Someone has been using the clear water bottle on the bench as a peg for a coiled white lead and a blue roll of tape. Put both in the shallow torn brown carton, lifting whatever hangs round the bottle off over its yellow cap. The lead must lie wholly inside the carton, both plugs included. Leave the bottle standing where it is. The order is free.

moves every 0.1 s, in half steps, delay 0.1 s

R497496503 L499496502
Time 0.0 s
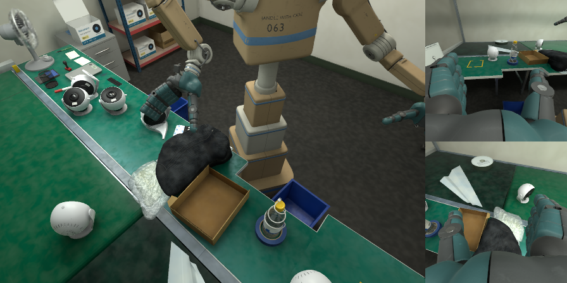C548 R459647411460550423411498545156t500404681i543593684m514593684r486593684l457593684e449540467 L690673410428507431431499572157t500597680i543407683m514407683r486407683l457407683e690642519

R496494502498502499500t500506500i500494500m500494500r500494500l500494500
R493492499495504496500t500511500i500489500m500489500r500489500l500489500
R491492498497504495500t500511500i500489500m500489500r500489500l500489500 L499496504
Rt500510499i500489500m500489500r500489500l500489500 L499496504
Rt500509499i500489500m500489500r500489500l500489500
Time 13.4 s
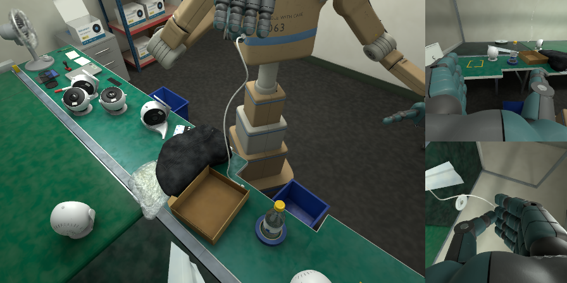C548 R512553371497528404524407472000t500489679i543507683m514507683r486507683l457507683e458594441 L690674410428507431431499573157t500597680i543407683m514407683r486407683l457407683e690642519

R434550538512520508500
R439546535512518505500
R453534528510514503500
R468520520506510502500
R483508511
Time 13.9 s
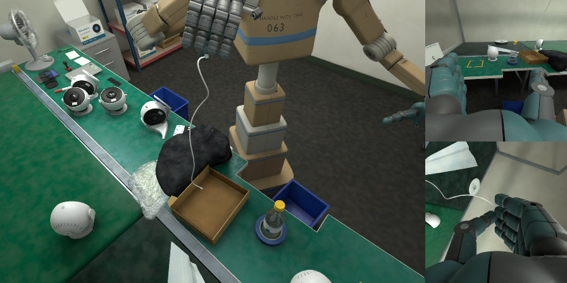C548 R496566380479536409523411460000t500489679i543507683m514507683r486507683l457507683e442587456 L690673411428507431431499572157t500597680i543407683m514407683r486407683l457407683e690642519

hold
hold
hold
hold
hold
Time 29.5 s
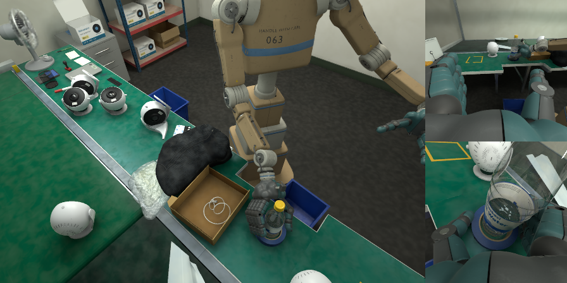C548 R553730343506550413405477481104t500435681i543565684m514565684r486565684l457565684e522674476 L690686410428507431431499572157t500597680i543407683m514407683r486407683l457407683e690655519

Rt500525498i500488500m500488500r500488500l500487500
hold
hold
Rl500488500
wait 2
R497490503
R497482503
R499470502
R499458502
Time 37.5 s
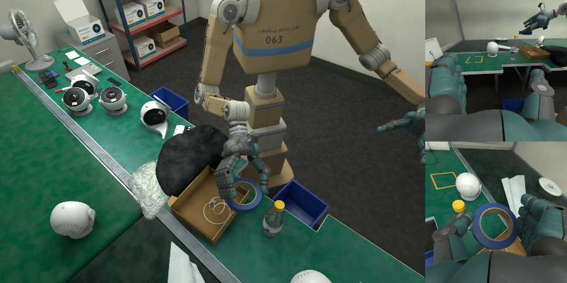C548 R522673351508550414406476477102t500436681i543564684m514564684r486564684l457564684e488672478 L690686411428507431431499572157t500597680i543407683m514407683r486407683l457407683e690655519

R440566531503492500500
R443568530504492501500
R447568531504492501500
R452566532504492501500
R453564534504494501500
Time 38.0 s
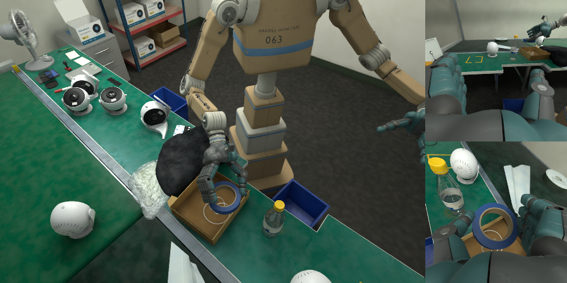C548 R506692359515553416408477469102t500436681i543564684m514564684r486564684l457564684e471670491 L690686411428507431431499572157t500597680i543407683m514407683r486407683l457407683e690655519

R459558533504494501500
R468544525504496501500
R480526517503498500500
R491510508
R497502503502500501500
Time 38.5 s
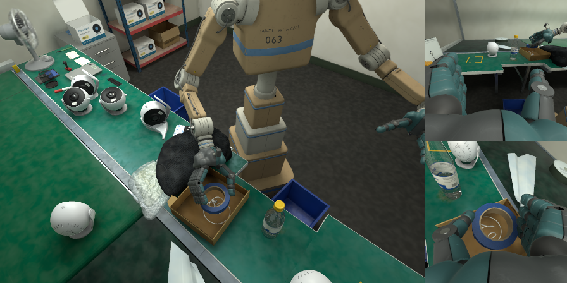C548 R498705365518555418409477465102t500436681i543564684m514564684r486564684l457564684e464668499 L690686410428507431431499572157t500597680i543407683m514407683r486407683l457407683e690655519

hold
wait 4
R500496503
hold
hold
hold
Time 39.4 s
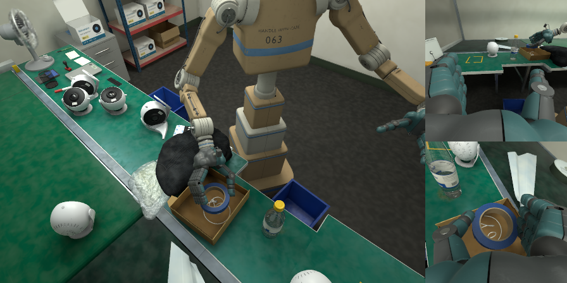C548 R498706365518556419409477465102t500436681i543564684m514564684r486564684l457564684e464668499 L690686410428507431431499572157t500597680i543407683m514407683r486407683l457407683e690655519

R499504502
R500516500
R498530499501500498500
R498542499
R497550500
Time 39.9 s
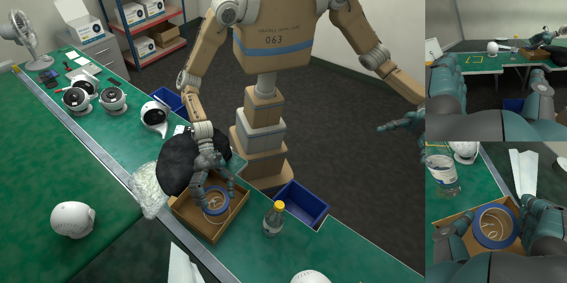C548 R498711365518556419409478464102t500436681i543564684m514564684r486564684l457564684e466669499 L690686411428507431431499572157t500597680i543407683m514407683r486407683l457407683e690655519

R499548502
R500540503
R499532502
R499526502
R497520503
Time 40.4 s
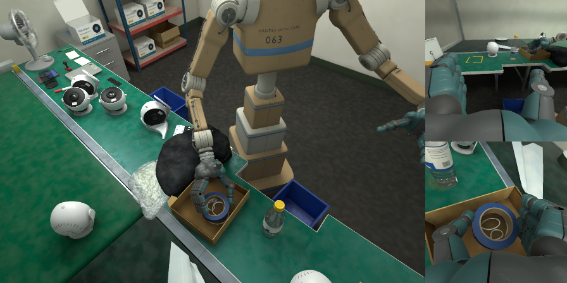C548 R498724365518556419409478464102t500436681i543564684m514564684r486564684l457564684e472672499 L690686411428507431431499572157t500597680i543407683m514407683r486407683l457407683e690655519

R497512503
R499508502t500518499i500492500m500492500r500492500l500491500
Rt500506500i500497500m500497500r500497500l500497500
Rt500499500i500501500m500501500r500501500l500501500
Rt500499500i500501500m500501500r500501500l500502500
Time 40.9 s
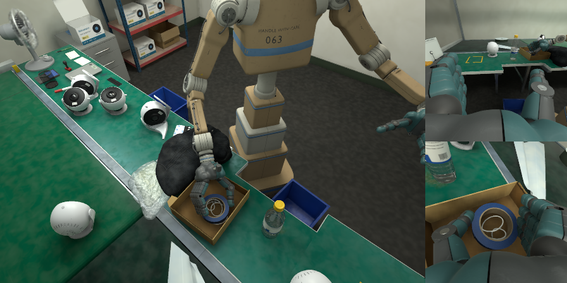C548 R498727365518556419409478464104t500435681i543564684m514564684r486564684l457564684e474673499 L690686411428507431431499572157t500597680i543407683m514407683r486407683l457407683e690655519

Rt500499500i500502500m500502500r500502500l500502500
Rt500499500i500503500m500503500r500503500l500503500
Rt500493500i500506500m500506500r500506500l500506500
Rt500490500l500509500
Rl500506500
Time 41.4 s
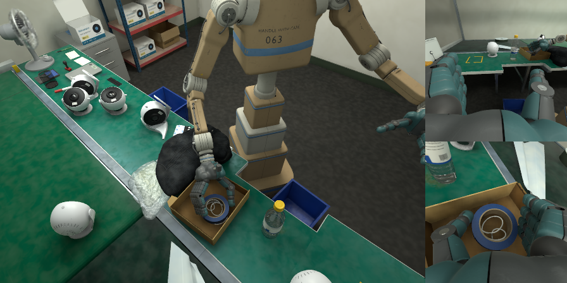C548 R498727365518556419409478464113t500431681i543569684m514569684r486569684l457569684e474673499 L690686411428507431431499572157t500597680i543407683m514407683r486407683l457407683e690655519

Rt500495499l500502499
Ri500501499m500501499r500501499
hold
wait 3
R500488503
R499476504498498499500
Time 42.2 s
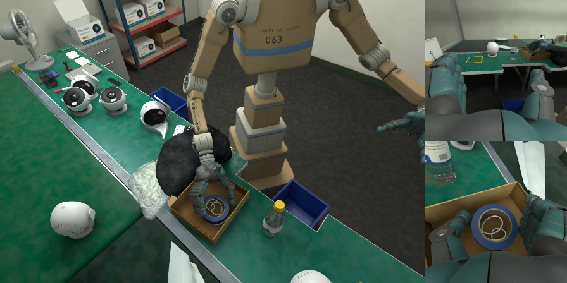C548 R498727365518556419409478464122t500424680i543572683m514572683r486572683l457572683e474673499 L690686410428507431431499572157t500597680i543407683m514407683r486407683l457407683e690655519

R499460504
R499446504497498500500
R499436502
R500436506497498500500
R507432514496498499500
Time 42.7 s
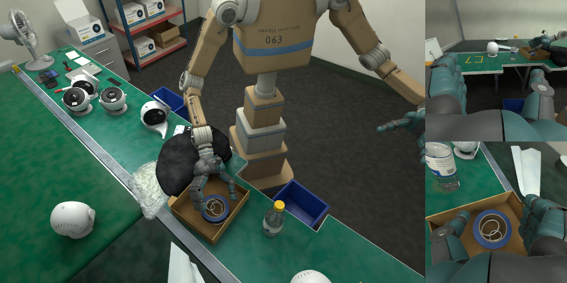C548 R498716365519555419410477464122t500424680i543572683m514572683r486572683l457572683e468671500 L690686411428507431431499572157t500597680i543407683m514407683r486407683l457407683e690655519

R512430523497496497500
R520426535497496497500
R528426544496496499500
R530428549496496499500
R528432544497496497500
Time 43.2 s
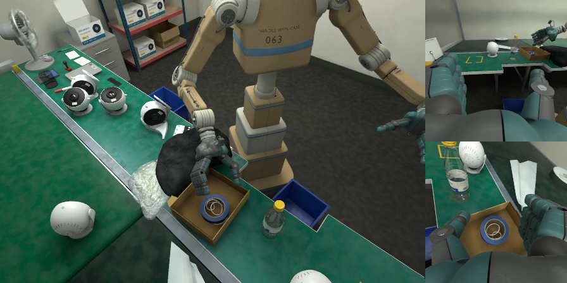C548 R503696372522552417410477462122t500424680i543572683m514572683r486572683l457572683e461667505 L690686411428507431431499572157t500597680i543407683m514407683r486407683l457407683e690655519

R521448534
R513468522498496499500
R505484510
hold
hold
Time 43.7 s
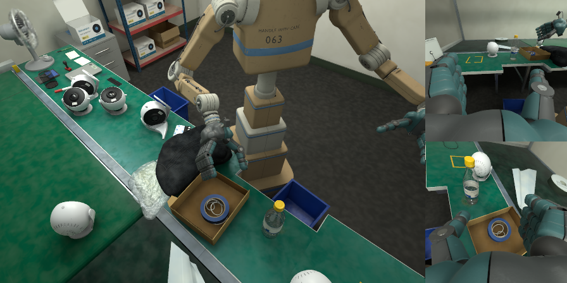C548 R508685380524550417411477460122t500424680i543572683m514572683r486572683l457572683e456664509 L690686411428507431431499572157t500597680i543407683m514407683r486407683l457407683e690655518

hold
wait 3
R497498503
hold
hold
hold
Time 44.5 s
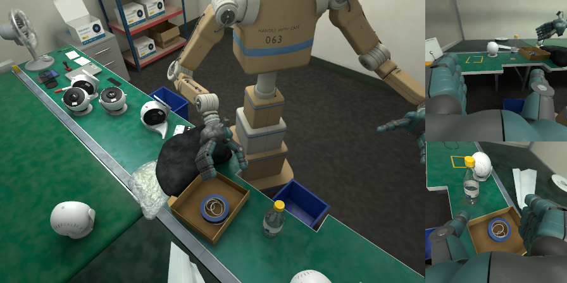C548 R508685380525550417411477460122t500424680i543572683m514572683r486572683l457572683e456663509 L690686411428507431431499572157t500597680i543407683m514407683r486407683l457407683e690655519

hold
hold
hold
hold
hold
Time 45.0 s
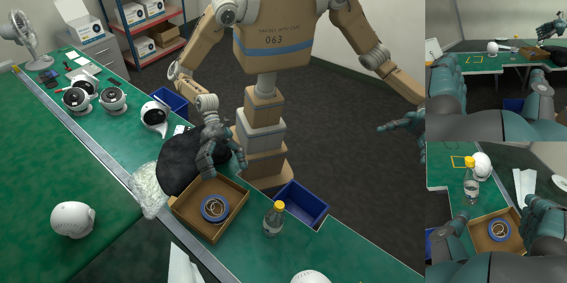C548 R508685380525550417411477460122t500424680i543572683m514572683r486572683l457572683e456663509 L690686411428507431431499572157t500597680i543407683m514407683r486407683l457407683e690655519

hold
hold
hold
hold
hold
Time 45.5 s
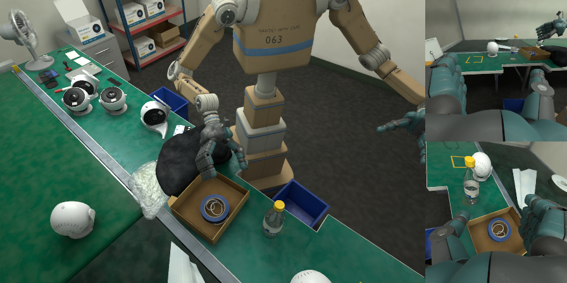C548 R508685380525550417411477460122t500424680i543572683m514572683r486572683l457572683e456663509 L690686411428507431431499572157t500597680i543407683m514407683r486407683l457407683e690655519

done
